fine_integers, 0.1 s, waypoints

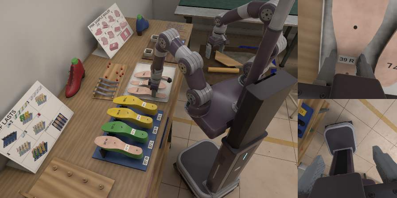R 323 -136 1110, 0 0 -100, 0 -100 0, 94. L 412 249 876, 6 7 -100, 74 -68 0, 39. Base. Camera -467 724 1946, 60 -29 -75, -48 -88 -4
32266,-13581,110993,31411,1,-34,9400,41190,24906,87551,-28397,-12474,-1203,3938,0,0,0

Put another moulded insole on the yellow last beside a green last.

32164,-13538,111031,31415,1,-12,9400,39597,26621,93707,-28392,-12488,-1206,2986,59,-29,7
